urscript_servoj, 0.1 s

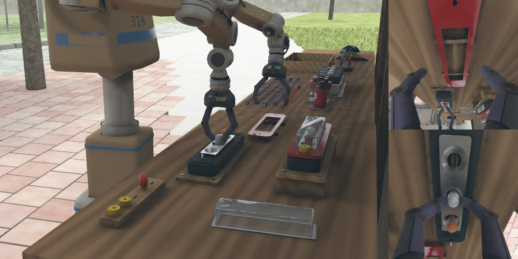R joints 86 2 -113 87 -67 -3 4, 349 -81 75, -1 1 -100, -99 15 1, 17, tips 0 -17 145, 0 17 146. L joints 85 27 -131 36 -50 53 -74, 481 351 97, -6 -40 -91, 99 -15 0, 98, tips 0 58 146, 0 -57 147. Torso joints 642. Base. Camera 546 -1359 476, -20 94 -28, 98 21 0
servoj([1.4954, 0.0340, -1.9686, 1.5159, -1.1607, -0.0494, 0.0683]) # right
rq_move(220) # right
set_thumb([0.000, -0.017, 0.145]) # right
set_index([0.000, 0.017, 0.146]) # right
servoj([1.4865, 0.4795, -2.2851, 0.6354, -0.8640, 0.9317, -1.2893]) # left
rq_move(57) # left
set_thumb([0.000, 0.058, 0.146]) # left
set_index([0.000, -0.057, 0.147]) # left
set_torso([0.642])
set_base([0.000, 0.000, 0.0000])

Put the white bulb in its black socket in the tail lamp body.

servoj([1.4945, 0.0338, -1.9694, 1.5148, -1.1600, -0.0496, 0.0675]) # right
rq_move(211) # right
set_thumb([0.000, -0.019, 0.145]) # right
set_index([0.000, 0.019, 0.146]) # right
set_thumb([0.000, 0.057, 0.147]) # left
set_base([0.000, 0.000, -0.0001])
